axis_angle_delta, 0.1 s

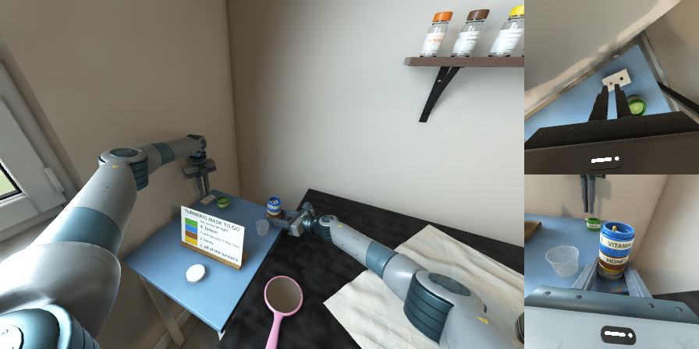R 735 313 18, 20 92 -34, 98 -21 0, 57. L 676 655 55, 0 0 -100, 91 -41 0, 16. Base. Camera 135 46 615, 76 41 -51, 48 -88 0

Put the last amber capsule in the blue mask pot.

right position: 0.0 0.0 -0.1; rotation: -0.75 0.66 -0.07 0.2; gripper: 4.6
left position: -0.2 -0.1 -1.9; rotation: -0.99 -0.08 0.11 0.1
base: 0.0 0.0 0.0
